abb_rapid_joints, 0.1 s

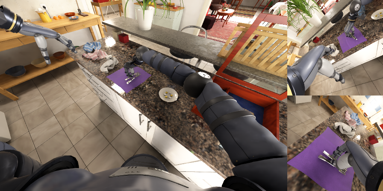R joints 81 -7 -81 43 83 -54 -11, 648 157 31, -1 0 -100, 53 85 0, 6, tips 15 35 124, 21 56 126, 4 56 126, -13 50 121, -28 52 109. L joints 76 75 -41 94 97 -89 -12, 500 421 253, 0 0 -100, -85 52 0, 96, tips 15 12 123, 21 -106 124, 4 -106 125, -13 -107 122, -28 -104 102. Torso joints 689. Base. Head 6 52. Camera 125 8 484, 62 6 -78, 10 -100 0
T_ROB_R: MoveAbsJ [80.9,-7.1,-81.5,43.3,83.4,-53.7,-10.6], vmax, fine, tool0;
T_ROB_R: g_MoveTo 6.0;
T_ROB_R: Set_thumb [15.0,35.1,124.3];
T_ROB_R: Set_index [21.5,55.8,125.7];
T_ROB_R: Set_middle [4.1,56.2,125.5];
T_ROB_R: Set_ring [-12.5,50.1,120.8];
T_ROB_R: Set_little [-27.8,52.4,109.0];
T_ROB_L: MoveAbsJ [76.1,75.0,-41.4,93.7,96.9,-89.1,-12.0], vmax, fine, tool0;
T_ROB_L: g_MoveTo 96.0;
T_ROB_L: Set_thumb [15.1,12.0,123.1];
T_ROB_L: Set_index [21.1,-105.7,124.2];
T_ROB_L: Set_middle [4.0,-106.2,125.3];
T_ROB_L: Set_ring [-12.5,-106.9,121.5];
T_ROB_L: Set_little [-28.1,-104.4,102.2];
Set_torso [688.8];
Set_base [0.0,0.0,0.0];
Set_head [5.7,51.7];

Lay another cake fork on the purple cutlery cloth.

T_ROB_R: MoveAbsJ [80.7,-7.4,-81.5,42.8,83.4,-53.5,-10.9], vmax, fine, tool0;
T_ROB_R: g_MoveTo 0.0;
T_ROB_R: Set_thumb [14.4,44.4,121.3];
T_ROB_R: Set_index [21.1,48.6,123.0];
T_ROB_R: Set_middle [3.8,53.4,123.9];
T_ROB_R: Set_ring [-12.2,48.7,120.1];
T_ROB_R: Set_little [-27.7,52.3,109.0];
Set_head [5.6,51.7];
